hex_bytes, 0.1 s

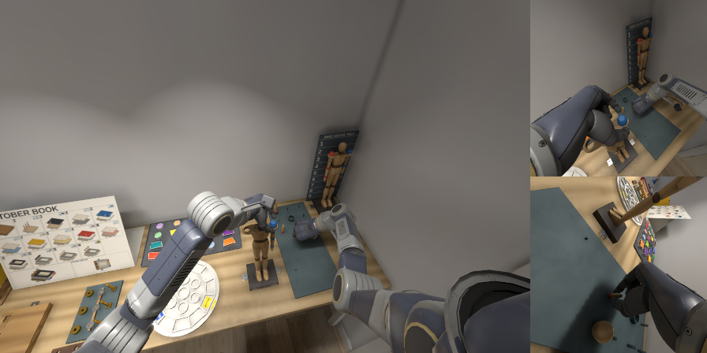R 152 799 461, -8 94 33, -97 0 -24, 0, tips 15 35 124, 16 54 125, 7 43 71, -10 40 63, -21 39 57. L 19 494 335, 48 88 -5, -10 -1 -100, 20, tips 15 -22 124, 15 -71 126, 7 -43 74, -10 -40 66, -21 -39 60. Base. Camera 1634, 0 69 73, 100 0 0

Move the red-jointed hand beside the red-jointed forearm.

7C6802759800800800FFF8008008008008008008008008008008008007FD8017F47FB8007CF800800800CB4800800800800800800800800800800800800800800800800800800
